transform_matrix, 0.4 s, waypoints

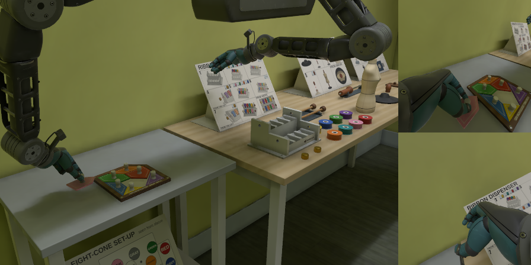R 340 -143 275, 37 76 -54, 90 -44 0, 50, tips 15 14 124, 21 79 125, 4 79 126, -12 80 122. L 199 471 76, -14 -52 -84, -96 26 0, 4, tips 15 -33 124, 16 -58 126, 7 -46 63, -10 -43 56. Base. Camera -777 756 580, 75 -55 -37, -60 -80 -2
right matrix: 0.233 0.899 0.372 0.340 0.484 -0.439 0.757 -0.143 0.844 0.004 -0.537 0.275; gripper: 0.050; thumb: 0.015 0.014 0.124; index: 0.021 0.079 0.125; middle: 0.004 0.079 0.126; ring: -0.012 0.080 0.122
left matrix: -0.226 -0.964 -0.139 0.199 -0.814 0.265 -0.517 0.471 0.536 -0.004 -0.844 0.076; gripper: 0.004; thumb: 0.015 -0.033 0.124; index: 0.016 -0.058 0.126; middle: 0.007 -0.046 0.063; ring: -0.010 -0.043 0.056
base: 0.000 0.000 0.000

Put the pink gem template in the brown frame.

right matrix: 0.233 0.898 0.372 0.340 0.484 -0.439 0.757 -0.143 0.844 0.003 -0.537 0.275; thumb: 0.015 0.015 0.125; index: 0.021 0.079 0.126
left matrix: 0.154 -0.983 0.099 0.192 -0.828 -0.183 -0.529 0.437 0.538 0.000 -0.843 0.077; gripper: 0.000; thumb: 0.016 -0.044 0.121; index: 0.018 -0.047 0.122; middle: 0.007 -0.045 0.064; ring: -0.010 -0.043 0.055
